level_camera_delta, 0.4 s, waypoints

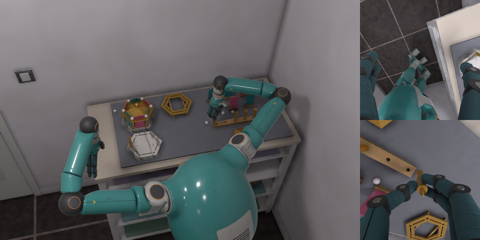R 210 1559 1369, -3 100 -3, -69 -5 -73, 5, tips 0 -12 144, 12 10 146, -12 10 146. L -339 1395 961, 0 100 -1, 16 1 99, 126, tips 0 75 145, 12 -74 147, -12 -74 147. Base. Camera 1682, 1 76 65, 100 -1 0

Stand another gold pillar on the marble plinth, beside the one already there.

R351497427499487501495t500507497i500494498m500496499 L500500500500500500500 B500500500
